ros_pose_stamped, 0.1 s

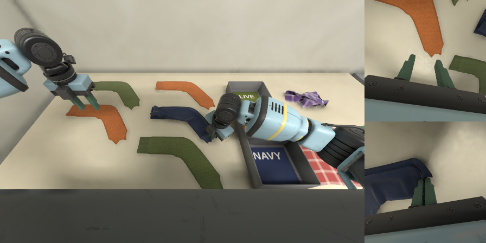R 467 -134 823, 7 6 -100, -82 -56 -10, 3. L 500 343 984, 1 0 -100, 1 -100 0, 43. Base. Head 0 54. Camera 166 0 1347, 59 0 -81, 0 -100 0
right_pose: {position: {x: 0.4671, y: -0.1336, z: 0.8228}, orientation: {x: -0.883, y: 0.467, z: -0.018, w: 0.045}}
right_gripper: {position: 0.0027}
left_pose: {position: {x: 0.4997, y: 0.3431, z: 0.9843}, orientation: {x: -1.000, y: -0.004, z: -0.005, w: 0.001}}
left_gripper: {position: 0.0432}
base: {forward: 0.0000, left: 0.0000, turn_left: 0.000}
head: {pan: 0.001, tilt: 0.940}

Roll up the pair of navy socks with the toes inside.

right_pose: {position: {x: 0.4731, y: -0.1289, z: 0.8349}, orientation: {x: -0.884, y: 0.468, z: 0.004, w: 0.004}}
right_gripper: {position: 0.0000}
left_pose: {position: {x: 0.4996, y: 0.3431, z: 0.9841}, orientation: {x: -1.000, y: -0.004, z: -0.005, w: 0.000}}
base: {forward: -0.0001, left: 0.0000, turn_left: 0.000}
